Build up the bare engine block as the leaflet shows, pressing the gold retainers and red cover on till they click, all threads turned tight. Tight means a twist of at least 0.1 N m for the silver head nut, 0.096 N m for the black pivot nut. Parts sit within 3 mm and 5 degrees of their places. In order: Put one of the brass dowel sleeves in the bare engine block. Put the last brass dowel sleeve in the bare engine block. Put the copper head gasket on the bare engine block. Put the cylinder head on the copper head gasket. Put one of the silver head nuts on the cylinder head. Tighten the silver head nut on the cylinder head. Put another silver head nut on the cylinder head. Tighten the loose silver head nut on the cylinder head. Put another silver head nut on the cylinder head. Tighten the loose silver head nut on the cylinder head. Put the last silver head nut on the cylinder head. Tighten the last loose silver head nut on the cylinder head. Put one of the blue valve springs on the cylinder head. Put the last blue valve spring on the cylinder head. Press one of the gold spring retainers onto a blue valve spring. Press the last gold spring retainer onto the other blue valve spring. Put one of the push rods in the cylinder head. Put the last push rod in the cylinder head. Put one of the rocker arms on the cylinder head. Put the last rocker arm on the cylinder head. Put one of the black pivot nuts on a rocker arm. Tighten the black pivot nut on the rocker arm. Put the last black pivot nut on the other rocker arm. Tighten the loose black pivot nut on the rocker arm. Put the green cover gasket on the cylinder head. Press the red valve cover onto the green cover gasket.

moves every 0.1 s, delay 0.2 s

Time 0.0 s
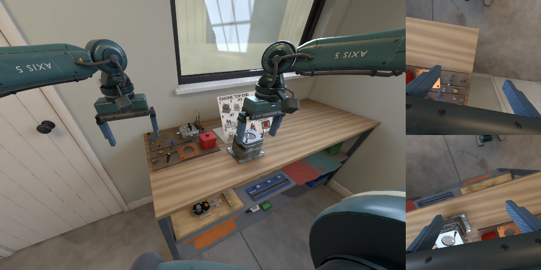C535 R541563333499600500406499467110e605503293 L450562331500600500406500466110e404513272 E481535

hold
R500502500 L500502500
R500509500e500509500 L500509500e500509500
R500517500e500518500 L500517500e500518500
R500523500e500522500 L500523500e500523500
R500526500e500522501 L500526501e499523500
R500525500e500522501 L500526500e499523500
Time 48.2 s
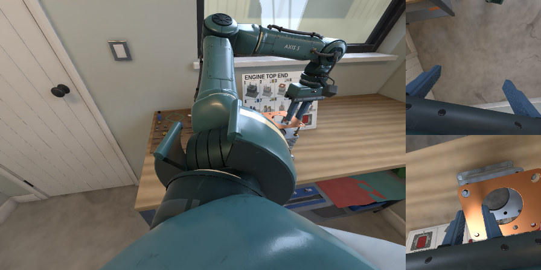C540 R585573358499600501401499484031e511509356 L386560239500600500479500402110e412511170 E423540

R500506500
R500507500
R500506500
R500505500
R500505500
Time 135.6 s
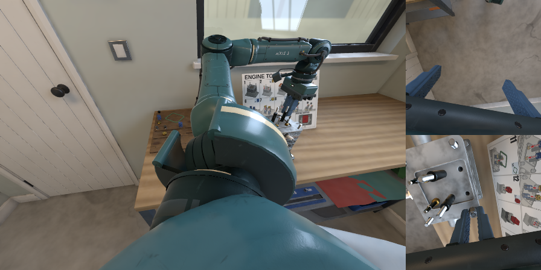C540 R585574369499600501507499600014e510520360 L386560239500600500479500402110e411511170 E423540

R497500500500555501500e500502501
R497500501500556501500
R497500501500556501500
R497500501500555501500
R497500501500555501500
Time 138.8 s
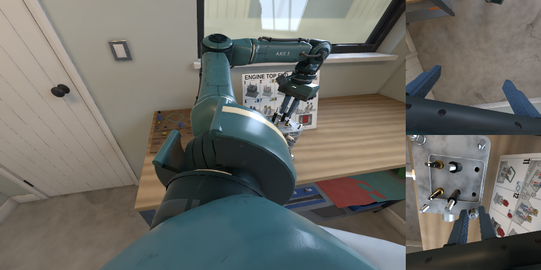C540 R584574369498600501435498576019e510518359 L386560239500600500479500402110e412511170 E423540

R500500500500445499500
R500500499501444500500
R500500499500449500500
R501500500500469500500
R500500501500488500500
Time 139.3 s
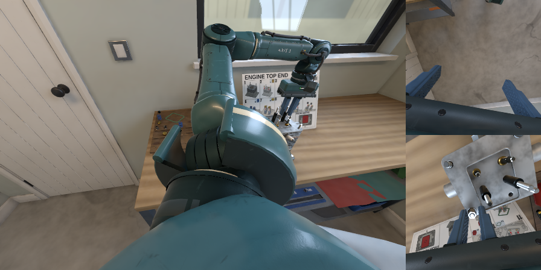C540 R584574369498600501401498483019e511512357 L386560239500600500479500402110e412511170 E423540

R500500500
R500500500500501499490
hold
hold
R499500499500500501500
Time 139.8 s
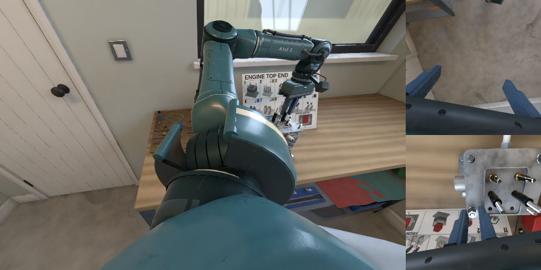C540 R584574369499600501406499465013e510512357 L386560239500600500479500402110e412511170 E423540

R499500499500503501500
R499500499500523501500
R498500499500544501500
R498500499499553501500
R498500499499555501500
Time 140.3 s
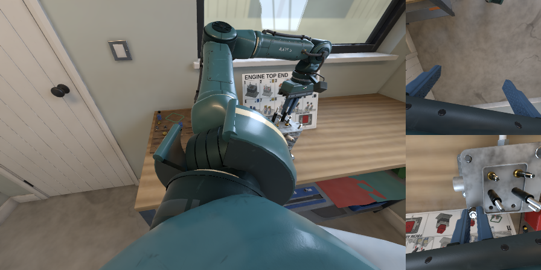C540 R584574369499600501401499488012e510514358 L386560239500600500479500402110e412511170 E423540

R498500500500555501500
R498500500500555501500e500503501
R498500500500555501500
R498500500500555501500
R497500500500555501500
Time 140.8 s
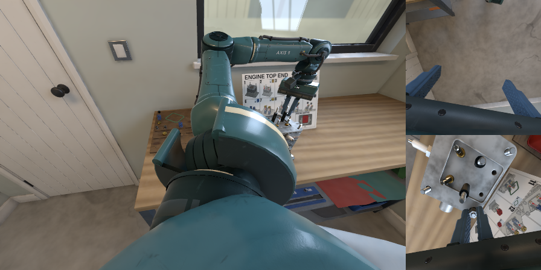C540 R585574369499600501446498584012e510518359 L386560239500600500479500402110e411511170 E423540

R497500500500555501500
R497500500500555501500
R497500500500556501500
R497500500500555501500e501503501
R497500500500555501500
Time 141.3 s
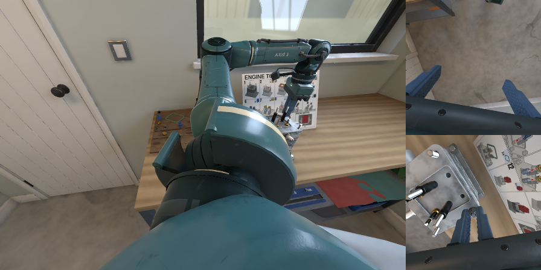C540 R585574369499600501536499593012e510522360 L386560239500600500479500402110e411511170 E423540

R497500501500555501500
R497500501500555501500
R497500501500555501500e500501500
R497500501500555501500
R497501501501555501500
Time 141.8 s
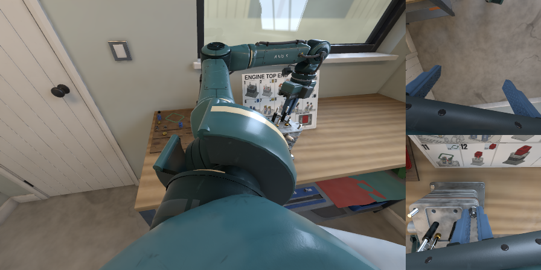C540 R585574369499600500598501517012e510523361 L386560239500600500479500402110e411511170 E423540

R497501501501552501510
R497501501500535501507
R499500500500516500500
R500500500500505500500
hold
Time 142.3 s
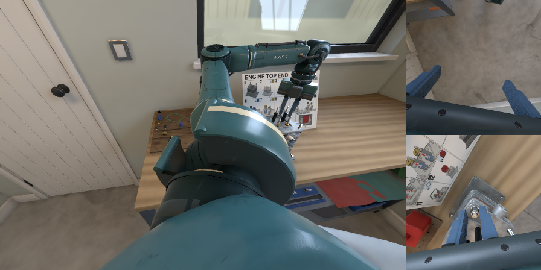C540 R584574369499600501579502438020e510525361 L386560239500600500479500402110e412511170 E423540

R500500500
hold
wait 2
R500500500500477500500
R500500500500453500500
R500499500500445500500e500494499
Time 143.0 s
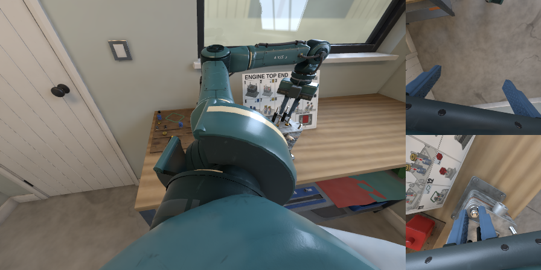C540 R584574369498600501581502441019e510525361 L386560239500600500479500402110e412511170 E423540

R500499500501445500500
R500500501501445500500
R500500500500446500500
R500500500500444500500
R500500500500444500500
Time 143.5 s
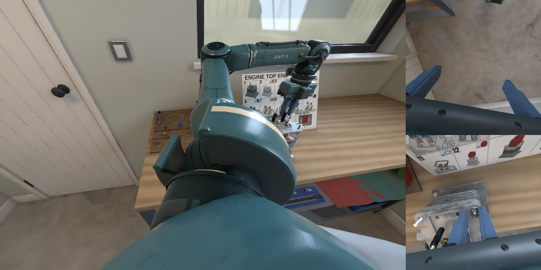C540 R584574369499600501592501539019e510523360 L386560239500600500479500402110e412511170 E423540

R500499500500445500500e500493498
R500499500500445500500
R500500500500445500500
R500500500500445500500
R500500500501445500500
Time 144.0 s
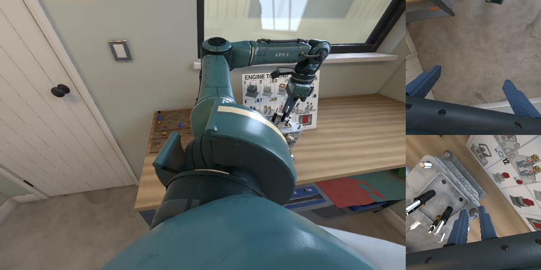C540 R584574369498600501512500599019e510520360 L386560239500600500479500402110e412511170 E423540

R500500500501445500500
R500500499500445500500
R500500500500445500500e501491497
R501499500500445500500
R501499500500445500500
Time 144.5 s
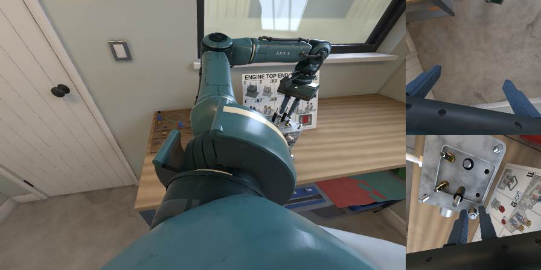C540 R584574369498600501420498560019e510517359 L386560239500600500479500402110e412511170 E423540

R500500500500445499500
R500500500501448499500
R500500499500467500500
hold
R500500500500499500500
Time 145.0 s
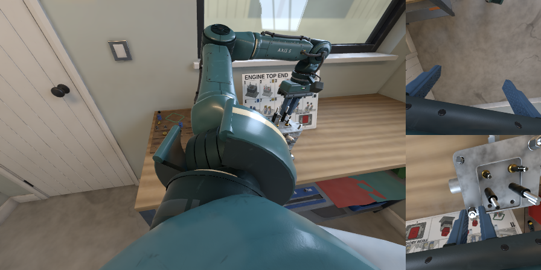C540 R584574369498600501406499467019e511513357 L386560239500600500479500402110e412511170 E423540

R500500501500500500490
hold
hold
hold
R499500499500504500500
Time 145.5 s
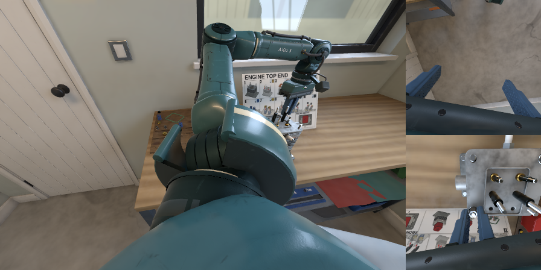C540 R584574369498600501407499463014e511513357 L386560239500600500479500402110e411511170 E423540

R499500499500523500495
R499500499500544501500e499503501
R498500499500553501500
R498500499500555501500
R498500499499556501500
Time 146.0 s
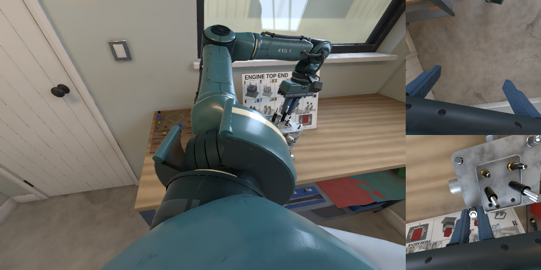C540 R584574369499600501400499506014e510515358 L386560239500600500479500402110e412511170 E423540

R498500499499555501500
R498500500500555501500
R498501500500555501500
R497501500500555501500e500503501
R497501500500555501500
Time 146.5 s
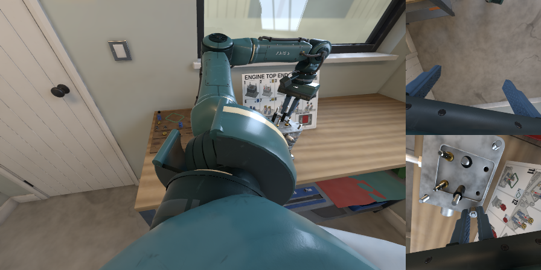C540 R585574369499600501463499593014e510520360 L386560239500600500479500402110e411511170 E423540

R499501500500555501500
R499501500500556501500
R499501500499555501500
R499501500499554501500
R498501500499555500500e499500500
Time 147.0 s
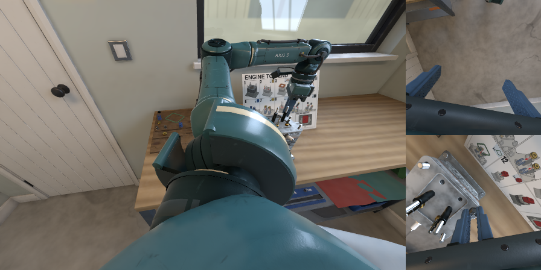C540 R584574369499600501553500585012e510522360 L386560239500600500479500402110e412511170 E423540

R498501499500555500500
R498501499500554501500
R498501499499555501500
R497501499499555501500
R497501499500552501510
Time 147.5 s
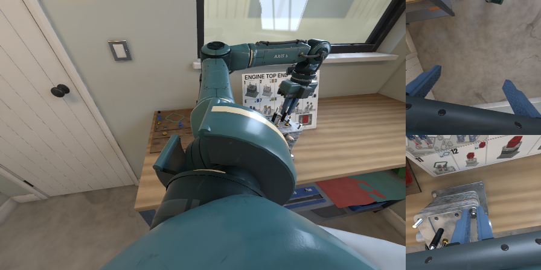C540 R585574369499600501600501498012e510524361 L386560239500600500479500402110e411511170 E423540

R497501499500534501507
R498500500500515501500
R500500500
R500500500500501500500
hold
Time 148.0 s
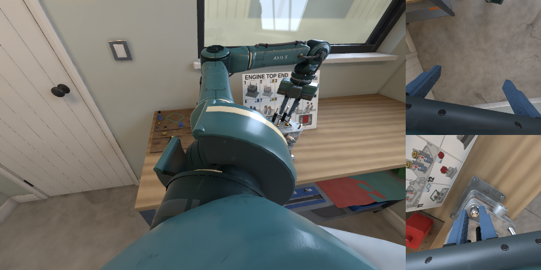C540 R584574369498600501579502439020e510525361 L386560239500600500479500402110e412511170 E423540

hold
hold
hold
R500500500500477500500
R500500500500453500500e500495499
R500500500500446500500
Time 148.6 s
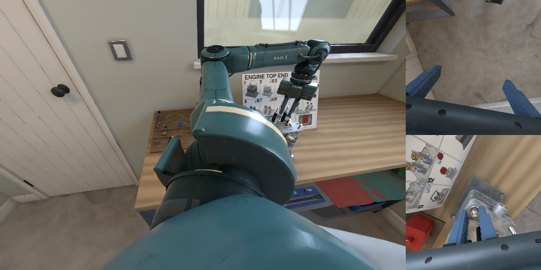C540 R584574369498600501587502451019e510525361 L386560239500600500479500402110e412511170 E423540

R500500500500446500500
R500500501501445500500
R500500501501445500500
R500500500500445500500
R500500499500444500500e500493498
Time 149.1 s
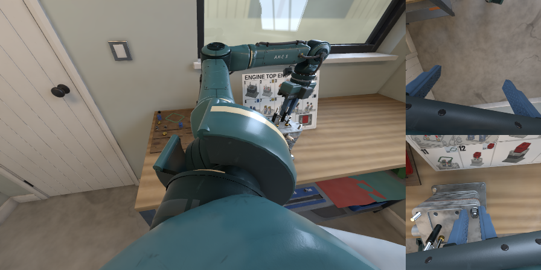C540 R584574369498600501587501550019e510523360 L386560239500600500479500402110e412511170 E423540

R500500500500445500500
R500500500500445500500
R500499500500445500500
R500499500500445500500
R500500500501444500500
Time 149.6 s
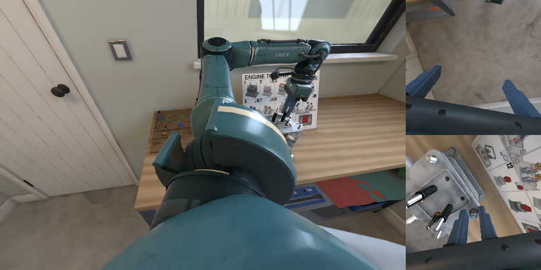C540 R584574369498600501490499599019e510520360 L386560239500600500479500402110e412511170 E423540

R500500500501445500500
R501500500500445500500e501491497
R501500500500445500500
R500500499500445500500
R500500499500445499500
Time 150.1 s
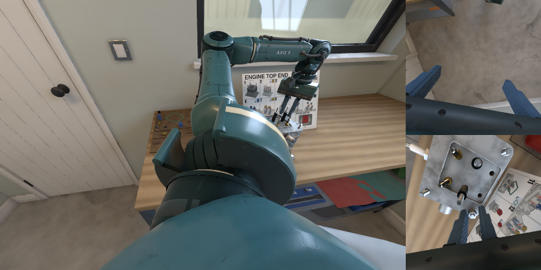C540 R584574369498600501413498550019e511516359 L386560239500600500479500402110e412511170 E423540

R500500500501445500500
R500500500501449500500
R500500500500468499500
hold
hold
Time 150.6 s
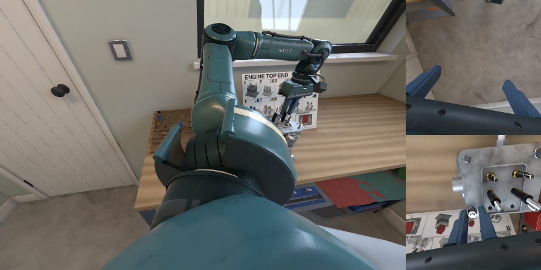C540 R584574369498600501408499462019e510513357 L386560239500600500479500402110e412511170 E423540

R501500500500500500481
hold
hold
hold
R499500499500504501500
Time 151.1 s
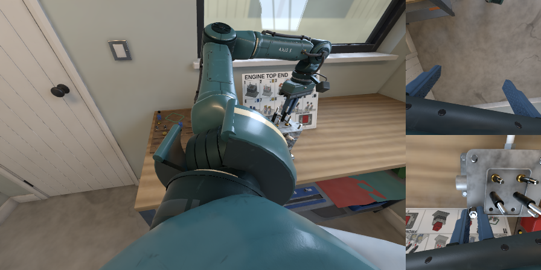C540 R584574369499600501408499462014e510513357 L386560239500600500479500402110e412511170 E423540

R499500500500522501500
R498500500499541500500
R498500500499549500500e499505502
R498500500500551501500
R498500500500552501500
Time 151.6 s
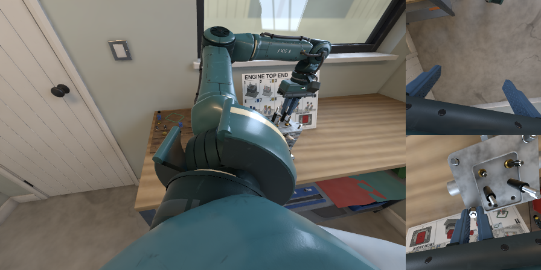C540 R584574369499600501402499521013e510515358 L386560239500600500479500402110e411511170 E423540

R498500500500551501500
R498500501500551500500
R498500500500551500500e499503501
R498500500500551501500
R498501500500551501500
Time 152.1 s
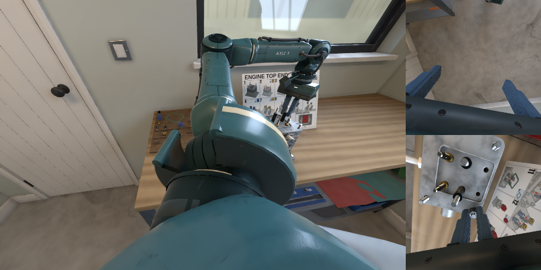C540 R584574369499600501454499589012e510519359 L386560239500600500479500402110e411511170 E423540

R498501500500551501500
R498501500500550501500
R498501500500551501500e500503501
R498501500500552501500
R498501500500551501500
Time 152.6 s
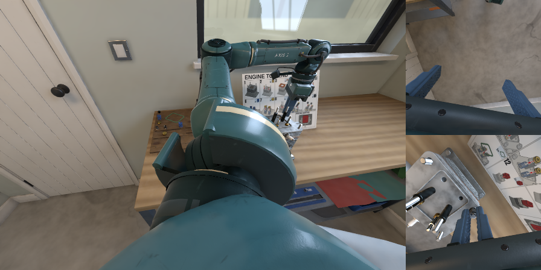C540 R584574369499600501555500584012e510522360 L386560239500600500479500402110e411511170 E423540

R498501500500551501500
R498501500500551501500
R498501500500552501500e499500500
R497501500500552501500
R497501500500550501500
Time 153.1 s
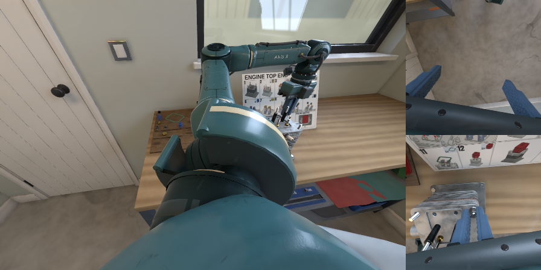C540 R585574369499600501599501512012e510524361 L386560239500600500479500402110e411511170 E423540

R497501500500540501500
R497501500500531501500
R497501500500522501500
R497501500500515501500
R497501500500508501500
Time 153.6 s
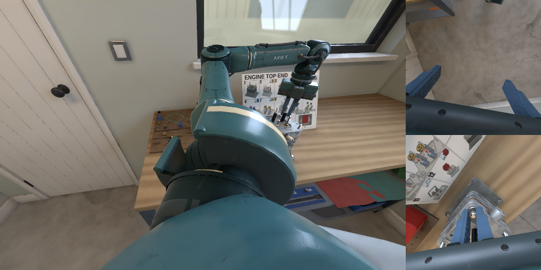C540 R585574369499600501584501446012e510525361 L386560239500600500479500402110e411511170 E423540

hold
hold
R497501500500507501500
R497501500500514501500
R497501500500517501500
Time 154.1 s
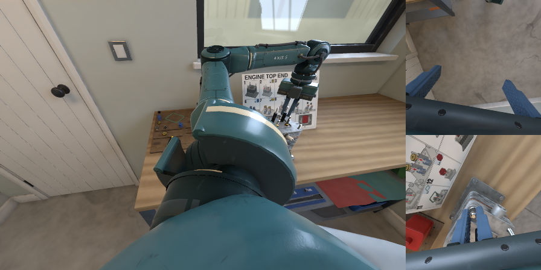C540 R585574369499600501575501434012e510525361 L386560239500600500479500402110e411511170 E423540

R497501500500517501500
R497501500500518501500
R497501500500517501500
R496501500500510501500
hold
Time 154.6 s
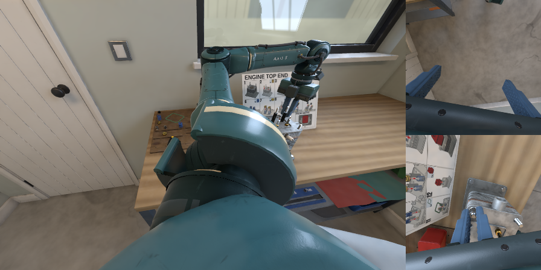C540 R585574369500600501552501415012e510526361 L386560239500600500479500402110e411511170 E423540

hold
R499500500500500500500
hold
hold
hold
R500500500500500500500
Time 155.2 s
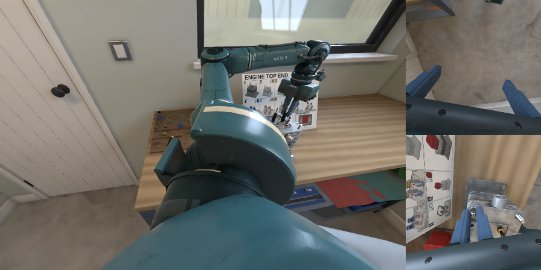C540 R585574369500600501549501413012e510526361 L386560239500600500479500402110e412511170 E423540

hold
hold
hold
R500500500500500500510
R500500500500500500507
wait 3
R499500500500485502500
R497501500500462502500
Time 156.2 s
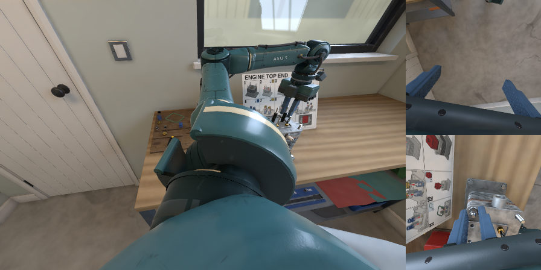C540 R585574369500600501549501413019e510526361 L386560239500600500479500402110e412511170 E423540

R497501500500448501500
R499500500500445500500
R500500500501445500500
R500500501501445500500
R500500500500445500500
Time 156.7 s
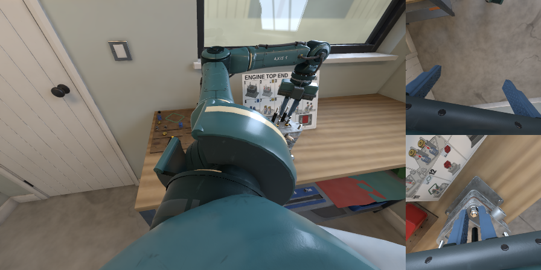C540 R584575369498600501597502474019e510525361 L386560239500600500479500402110e412511170 E423540

R500500500500445500500
R500500500501445500500e500495499
R500500500501445500500
R500500500500460500500
R500500500500482500500
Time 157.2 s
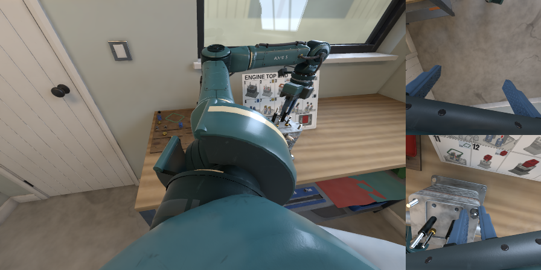C540 R584575369498600501571501571019e510524361 L386560239500600500479500402110e412511170 E423540

hold
R500500500500500500481
hold
hold
hold
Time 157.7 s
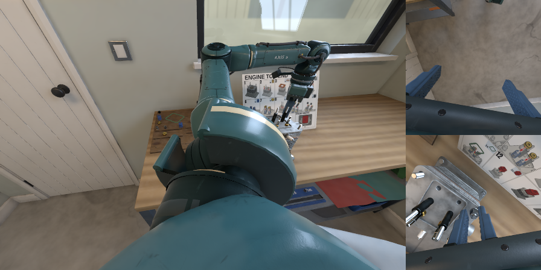C540 R584575369498600501549500587013e510523361 L386560239500600500479500402110e412511170 E423540

hold
hold
R500500499500508500500
R500500499500517500500
R500500499500520500500
R499500499500520500500
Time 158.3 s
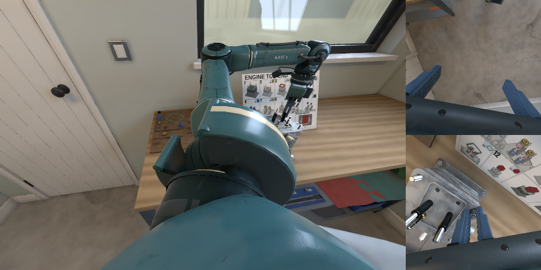C540 R584575369498600501560500580012e510524361 L386560239500600500479500402110e412511170 E423540

R499500499499519500500
R499500499499519500500
R499500499500520500500
R499500498500520500500
R499500498499515501500
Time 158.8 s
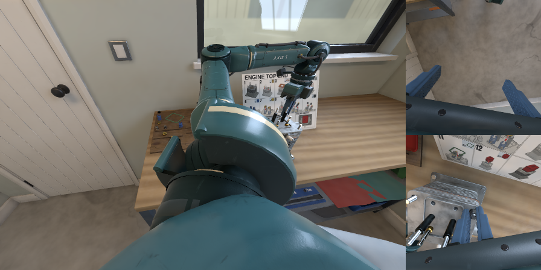C540 R584575369499600501584500555012e510525361 L386560239500600500479500402110e411511170 E423540

R499500498499510501500
R500500500500498500500
hold
hold
hold
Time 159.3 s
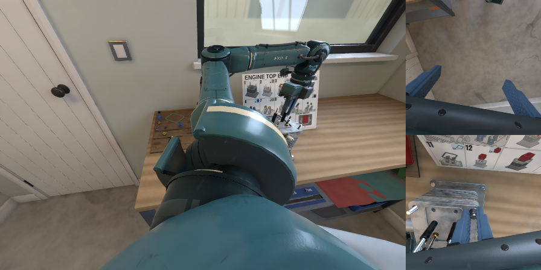C540 R585575369499600501589501546012e510525361 L386560239500600500479500402110e412511170 E423540

hold
R499500500500507500500
R499500500500512500500
R499500499500509500500
hold
R499500499500502500500
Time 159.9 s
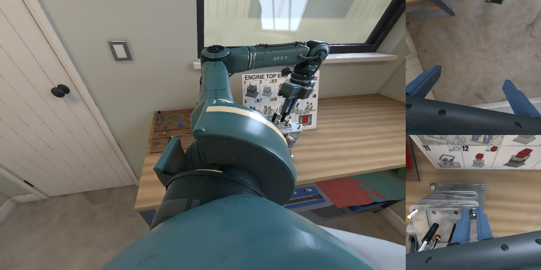C540 R584575369499600501593500537012e510525361 L386560239500600500479500402110e411511170 E423540

hold
R500500500500500500500
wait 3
R500500500500500500510
R500500500500500500507
hold
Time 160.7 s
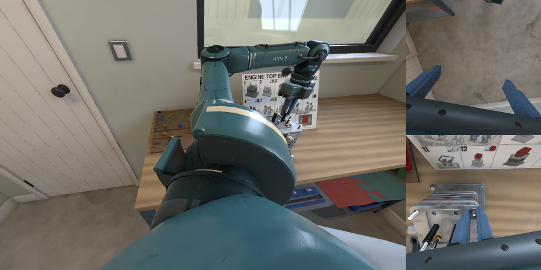C540 R585575369499600502593500536022e510525361 L386560239500600500479500402110e412511170 E423540

hold
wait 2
R499490499500501500500
R498480499500501500506
R491476501500497500500
R483478503500492500500
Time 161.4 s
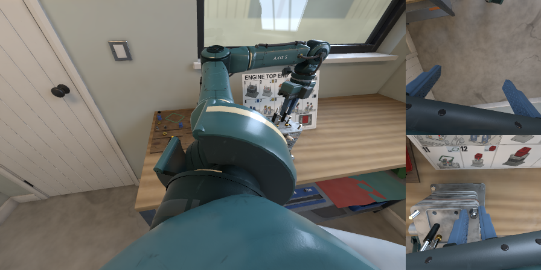C540 R584570369499600502593500536022e510525361 L386560239500600500479500402110e412511170 E423540

R472489506500483500500
R464502507500474500500
R458508508499470500500
R455510509499470500500
R454511509500471501500
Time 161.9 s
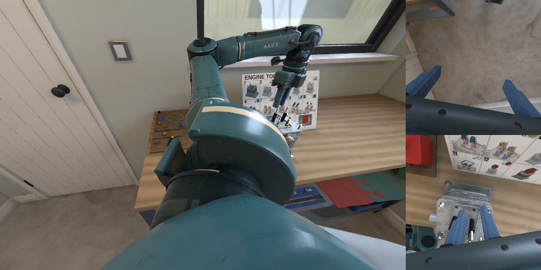C540 R570566372499600502578500562025e494518358 L386560239500600500479500402110e412511170 E423540

R455511508500471501500
R455511509500471500500e464491482
R454512509500470500500e465492480
R454513509500470500500e468495480
R455513509500471500500e470497480
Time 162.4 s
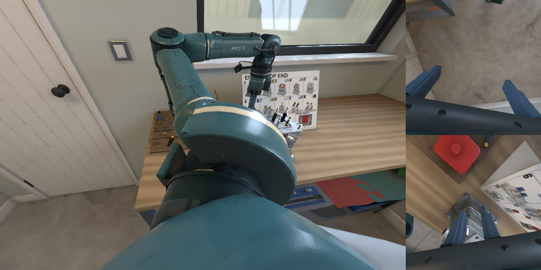C540 R543573377499600501526499596025e473514349 L386560239500600500479500402110e412511170 E423540

R455514509500471500500e472498479
R454514509500470500500e475499479
R454514510500470500500e477500480
R454514510500470500500
R455514509500471500500
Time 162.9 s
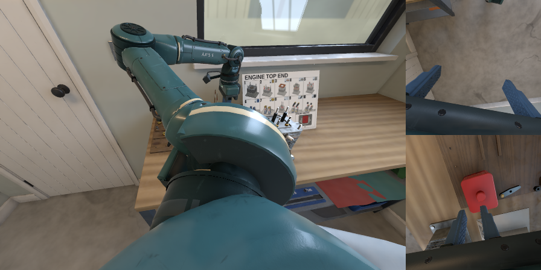C540 R520580381499600501476499597025e458513337 L386560239500600500479500402110e412511170 E423540

R455513509500471500500
R454513509500470500500
R454513509500470500500e488502485
R455513509500471500500e491502488
R454513509500471501500e491504489
